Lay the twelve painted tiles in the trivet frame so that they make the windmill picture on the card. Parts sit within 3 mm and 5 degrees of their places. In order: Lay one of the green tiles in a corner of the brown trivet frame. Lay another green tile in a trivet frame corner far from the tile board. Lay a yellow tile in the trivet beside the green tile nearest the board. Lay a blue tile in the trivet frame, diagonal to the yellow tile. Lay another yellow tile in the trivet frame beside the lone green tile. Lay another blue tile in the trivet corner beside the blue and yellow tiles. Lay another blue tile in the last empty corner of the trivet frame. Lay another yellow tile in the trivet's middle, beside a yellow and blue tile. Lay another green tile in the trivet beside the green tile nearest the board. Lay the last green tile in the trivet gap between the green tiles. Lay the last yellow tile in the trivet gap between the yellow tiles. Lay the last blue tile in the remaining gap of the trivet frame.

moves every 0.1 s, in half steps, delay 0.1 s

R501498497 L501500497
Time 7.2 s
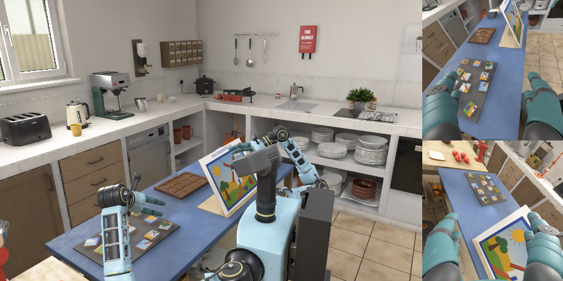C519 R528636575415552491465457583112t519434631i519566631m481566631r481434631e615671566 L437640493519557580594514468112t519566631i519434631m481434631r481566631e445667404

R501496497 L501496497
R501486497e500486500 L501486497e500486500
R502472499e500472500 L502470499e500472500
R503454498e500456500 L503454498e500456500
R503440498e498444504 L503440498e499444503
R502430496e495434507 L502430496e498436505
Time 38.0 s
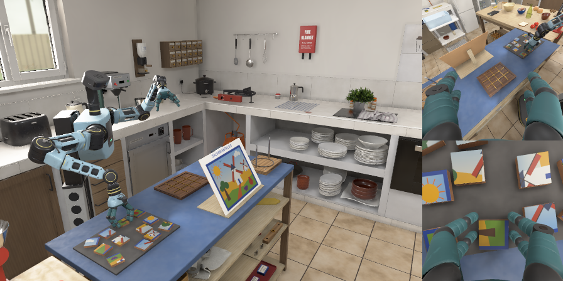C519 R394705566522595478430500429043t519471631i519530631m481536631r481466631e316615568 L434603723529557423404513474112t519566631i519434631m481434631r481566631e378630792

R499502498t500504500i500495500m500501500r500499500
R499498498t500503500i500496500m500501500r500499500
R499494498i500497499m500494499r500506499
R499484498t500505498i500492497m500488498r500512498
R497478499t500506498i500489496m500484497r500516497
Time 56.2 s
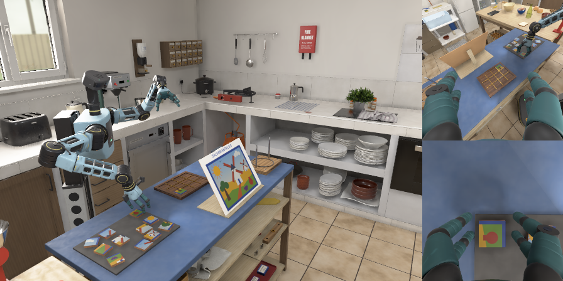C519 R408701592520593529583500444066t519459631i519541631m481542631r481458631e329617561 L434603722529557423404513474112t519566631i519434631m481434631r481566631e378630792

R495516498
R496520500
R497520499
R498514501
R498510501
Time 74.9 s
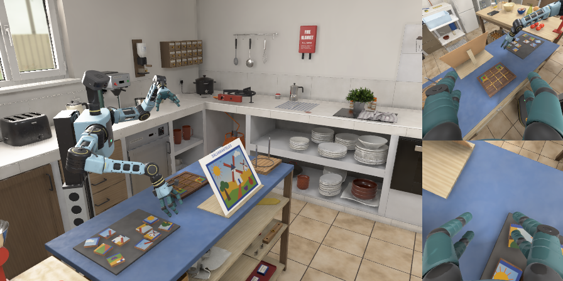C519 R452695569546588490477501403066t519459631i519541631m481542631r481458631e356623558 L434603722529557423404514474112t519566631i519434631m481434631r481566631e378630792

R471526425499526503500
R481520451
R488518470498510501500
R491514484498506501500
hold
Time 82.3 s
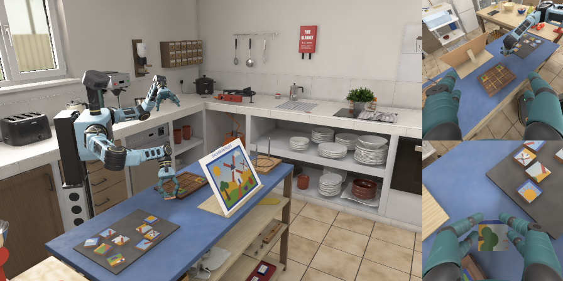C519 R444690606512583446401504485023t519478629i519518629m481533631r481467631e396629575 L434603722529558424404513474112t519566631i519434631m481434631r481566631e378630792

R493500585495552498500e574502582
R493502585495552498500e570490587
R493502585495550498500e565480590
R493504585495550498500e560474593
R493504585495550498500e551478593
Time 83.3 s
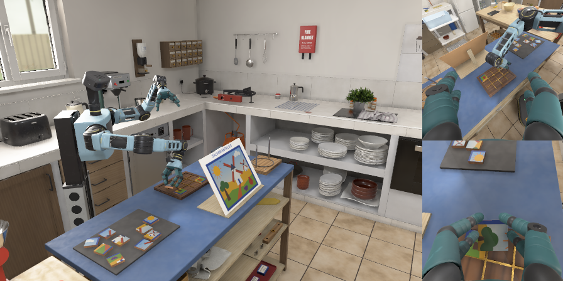C519 R441693637474578444413506549023t519478629i519518629m481533631r481467631e416624607 L434603722529557423404513474112t519566631i519434631m481434631r481566631e378630792

R496516534499522498500e509498543
R499512519
R498510508
hold
R497502499
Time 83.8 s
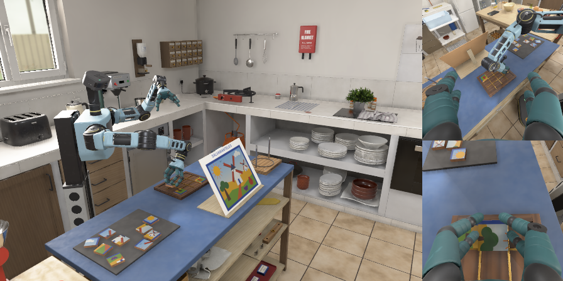C519 R441696645466578447421507561023t519478629i519518629m481533631r481467631e418624616 L434603723529557423404513474112t519566631i519434631m481434631r481566631e378630792

hold
hold
hold
hold
R498500497
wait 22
R496508498
R498518497501500502500
R499520498
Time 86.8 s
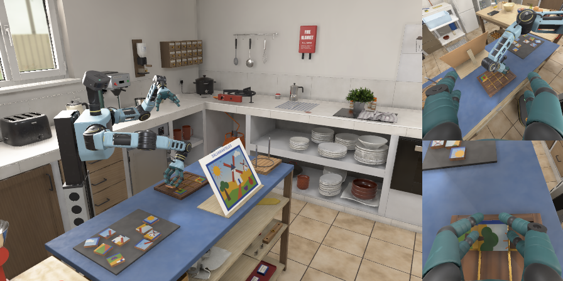C519 R441696645466578447421507561023t519478629i519518629m481533631r481467631e418624616 L434603723529557423404513474112t519566631i519434631m481434631r481566631e378630792

R499516498
R497508502500500500500
R496504505
R497500506
R498500505
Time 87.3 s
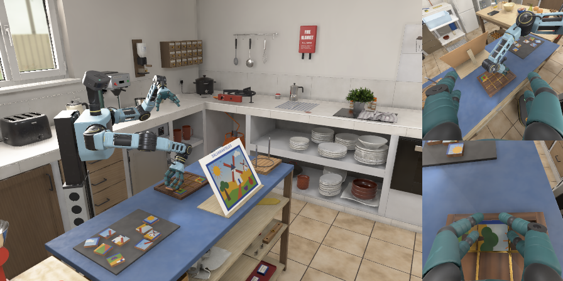C519 R441700645465578447421506562023t519478629i519518629m481533631r481467631e418626617 L434603722529557423404513474112t519566631i519434631m481434631r481566631e378630792

R498500504
hold
hold
R498500501
hold
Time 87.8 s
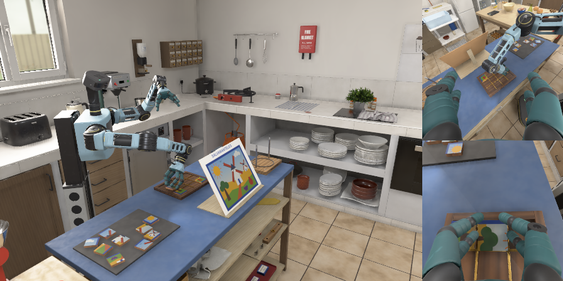C519 R441700646465578447421507562023t519478629i519518629m481533631r481467631e419626618 L434603722529557423404513474112t519566631i519434631m481434631r481566631e378630792

hold
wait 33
R498500501
Rt500497501i500504501m500491499r500510499
Rt500489502i500514502m500499500r500501500
R498498501t500482501i500522502m500507500r500493500
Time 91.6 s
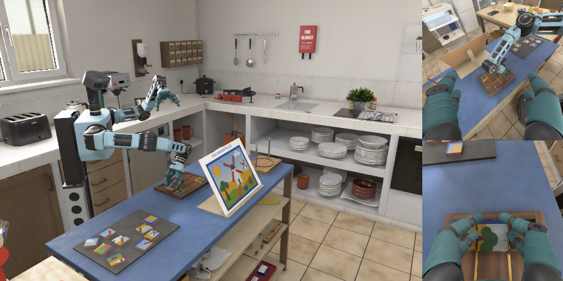C519 R441700646465578447421507561030t519475630i519521629m481533631r481466631e419626618 L434603722529557423404513474112t519566631i519434631m481434631r481566631e378630792

R498494501t500484501i500520502m500509500r500492500
R497490499m500509500r500492500
R497482495m500505500r500496500
R497476490m500501500
R494466478
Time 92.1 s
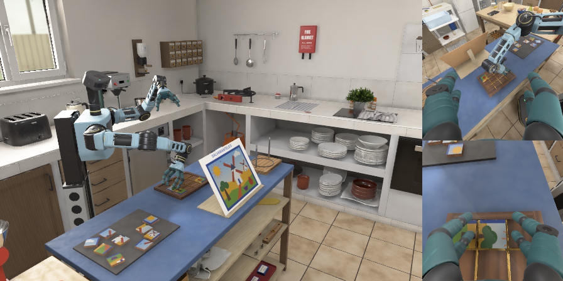C519 R441698645465578447421507561065t519459631i519541631m481542631r481458631e418625617 L434603723529557423404513474112t519566631i519434631m481434631r481566631e378630792

R491460459502498499500
R488458426503498498500
R483458397503496498500
R481466373506496499500
R478474363506494499500
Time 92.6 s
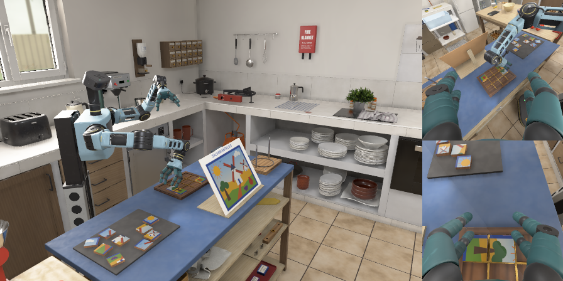C519 R439690631468579449420506560066t519459631i519541631m481542631r481458631e414619601 L434603723529557423404513474112t519566631i519434631m481434631r481566631e378630792

R477482359506496499500
R476486357506496499500
R477492354504496500500
R477496354506494499500e418498408
R477500354506494499500
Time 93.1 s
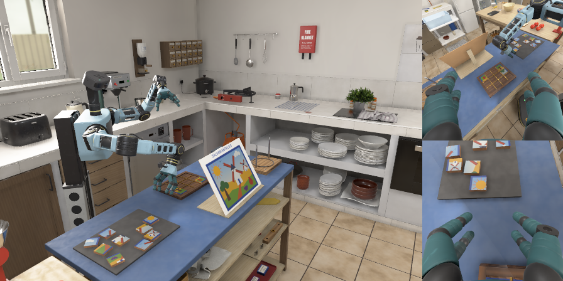C519 R435688603470582452418504558066t519459631i519541631m481542631r481458631e399617579 L434603722529557423404513474112t519566631i519434631m481434631r481566631e378630792

R478502356506494499500
R476504357504494500500
R475506355503494498500
R475508355503494498500
R475512355505494497500
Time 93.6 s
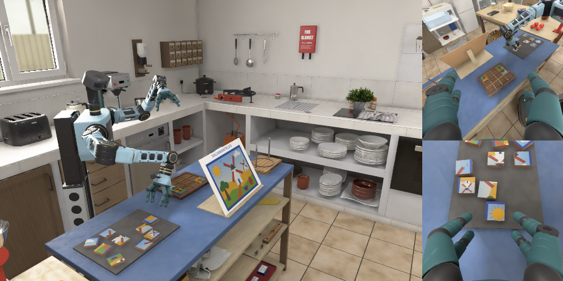C519 R431689575473585455416502555066t519459631i519541631m481542631r481458631e381621565 L434603722529557423404513474112t519566631i519434631m481434631r481566631e378630792

R478514356505494497500
R477516354505494497500
R478518356503494498500
R475520355503494498500
R477524359503494498500
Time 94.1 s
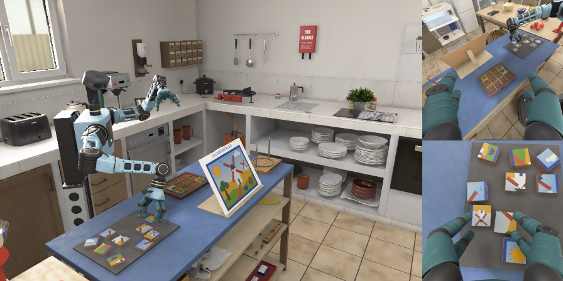C519 R428692549475587458415501552066t519459631i519541631m481542631r481458631e369625560 L434603722529557423404513474112t519566631i519434631m481434631r481566631e378630792

R477526366503494498500
R481526389
R486526414502496499500
R491522443
R494518465
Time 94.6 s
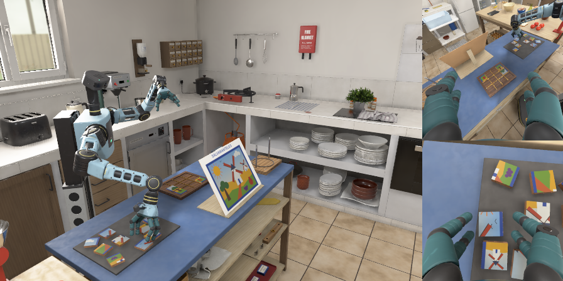C519 R424698525477589461413499550066t519459631i519541631m481542631r481458631e364626559 L434603722529557423404514474112t519566631i519434631m481434631r481566631e378630792

R494512481499498498500
R495508491
R496504498
hold
hold
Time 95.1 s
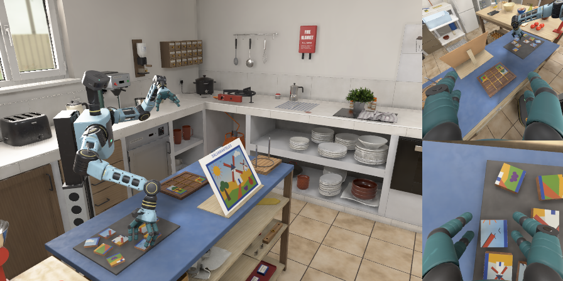C519 R424700523478589460413500549066t519459631i519541631m481542631r481458631e364627559 L434603722529557423404513474112t519566631i519434631m481434631r481566631e378630792

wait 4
R498496504
hold
hold
hold
R496502505
R494506506
R494510506
R495514503
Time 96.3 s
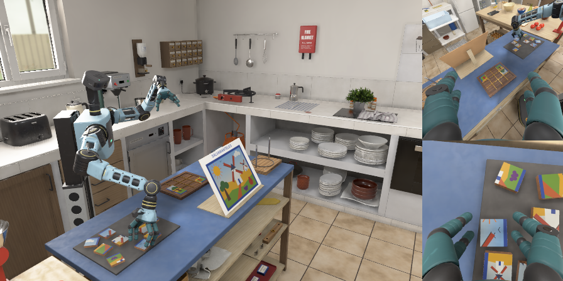C519 R423701524478589460413500549066t519459631i519541631m481542631r481458631e364627559 L434603722529558423404513474112t519566631i519434631m481434631r481566631e378630792

R497516502
R497516502
R498512501
R498508501
hold
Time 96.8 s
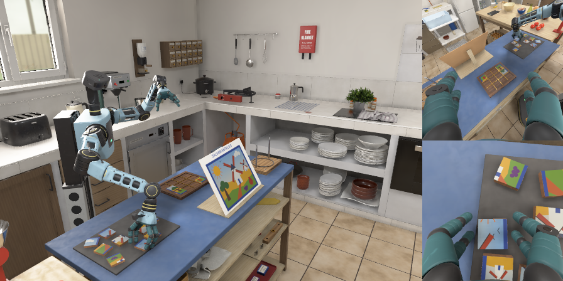C519 R423704524478589460413500549066t519459631i519541631m481542631r481458631e366627559 L434603722529558423404513474112t519566631i519434631m481434631r481566631e378630792

hold
hold
hold
Rt500512500i500489500m500488501r500512500
R496500500
Rt500512500i500489500m500488500r500512500
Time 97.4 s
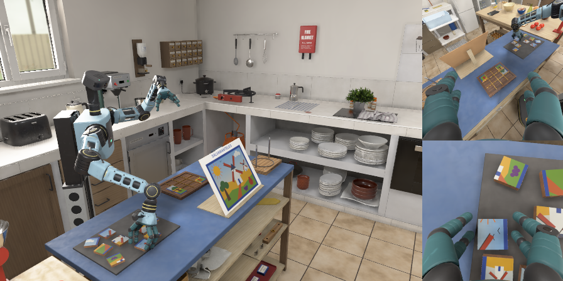C519 R423704524477589461413499549056t519464632i519537632m481540631r481463631e366626559 L434603722529557423404513474112t519566631i519434631m481434631r481566631e378630792

Rt500512500i500488500m500488500r500512500
Rt500506500i500489500m500496500r500501500
Rt500506499i500494499m500501499
R497496499t500502499m500497499r500504499
R497490499t500505499i500495498m500492499r500510498
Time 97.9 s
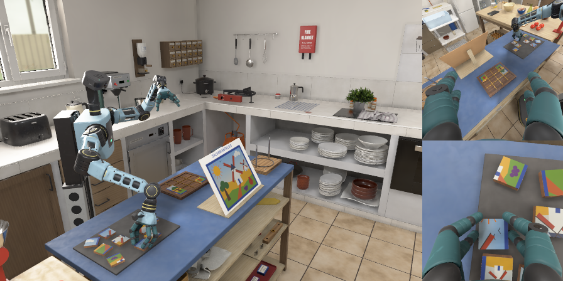C519 R423704524477589461413500549029t519478631i519523631m481536631r481467632e365627559 L434603722529557423404513474112t519566631i519434631m481434631r481566631e378630792

R497482499t500507498i500490497m500486498r500515497
R497476499t500507498i500489497m500485498r500516497
R497474502m500485498r500515497
R498476504
hold
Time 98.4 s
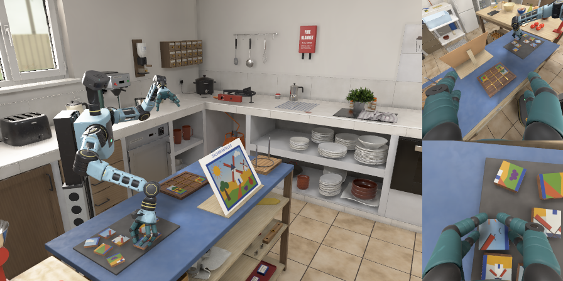C519 R423701523478589460413500549011t519485629i519513628m481535631r481469631e364627559 L434603722529557423404514474112t519566631i519434631m481434631r481566631e378630792

R498490501
hold
hold
hold
hold
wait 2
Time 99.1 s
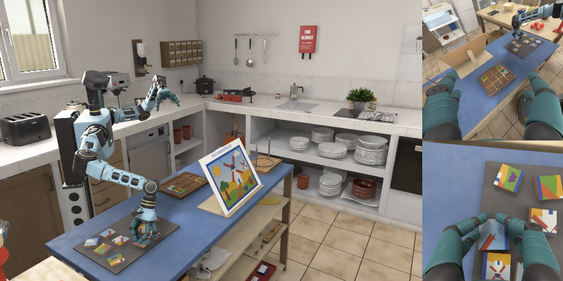C519 R423699523478589460413500549010t519486629i519512628m481535631r481469631e363627559 L434603722529558423404513474112t519566631i519434631m481434631r481566631e378630792

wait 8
R500486516
R502474536502502499500
R505466569502502496500
R507466602504504495500
R509472626504504495500
R511476641505504497500
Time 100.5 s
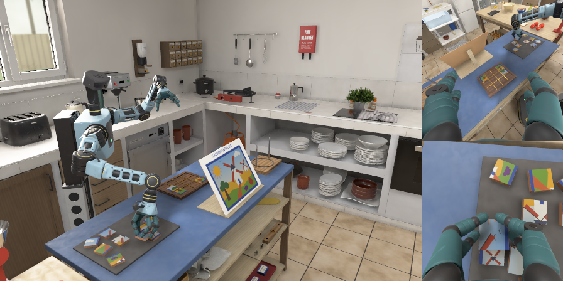C519 R424695534479590462413501550010t519486629i519512628m481535631r481469631e361627559 L434603722529558423404513474112t519566631i519434631m481434631r481566631e378630792

R512482647505504497500
R512486652507504496500
R511488653507506496500
R511490653507506496500
R511492653506506494500
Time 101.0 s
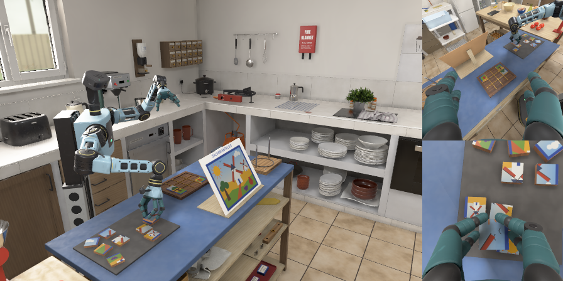C519 R427692563481592465415503552010t519486629i519512628m481535631r481469631e367625560 L434603722529558423404513474112t519566631i519434631m481434631r481566631e378630792

R512494654506504494500
R512496654508504493500e579480529 Le502500499
R512496654509504495500
R511498653509506495500
R511500653507506496500
